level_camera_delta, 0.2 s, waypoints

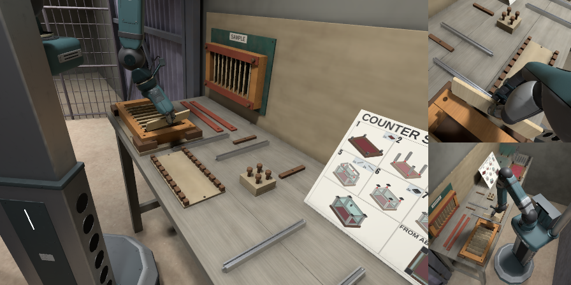R -150 361 816, 6 82 57, 60 43 -68, 2, tips 15 37 124, 21 55 126, 4 55 126. Base. Camera 482, 2 49 87, 100 -3 0

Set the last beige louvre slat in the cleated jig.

R485516548506500504498t501511496i499492497m500496498 B500500500
